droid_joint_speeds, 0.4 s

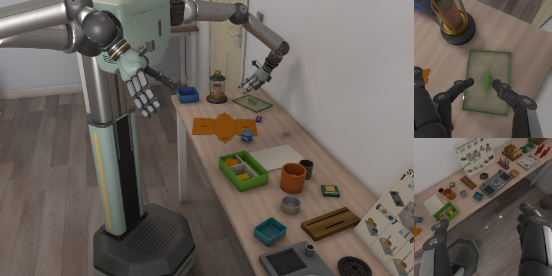R joints 52 108 -25 136 -60 11 -147, 462 -375 496, 65 20 -73, 24 -97 -5, 126, tips 0 -75 145, 23 74 147, 0 74 147, -23 74 147. L joints 84 62 -137 50 -75 23 -32, 293 697 99, -48 5 -88, 30 95 -12, 33, tips 0 26 145, 23 -102 129, 0 -24 146, -23 -102 129. Torso joints 856. Base. Camera 1017 -1109 903, -42 75 -51, 87 50 1

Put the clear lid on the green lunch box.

[0.00, 0.00, 0.00, 0.00, 0.00, 0.00, 0.00, 0.00, 0.000, 0.000, 0.000, 0.000, 0.000, 0.000, 0.000, 0.000, 0.000, 0.000, 0.000, 0.000, -0.14, -0.06, 0.01, -0.12, 0.09, 0.08, 0.02, 0.74, 0.000, 0.000, 0.000, 0.000, 0.000, 0.000, 0.000, 0.000, 0.000, 0.000, 0.000, 0.000, 0.000, 0.000, 0.000, 0.000]
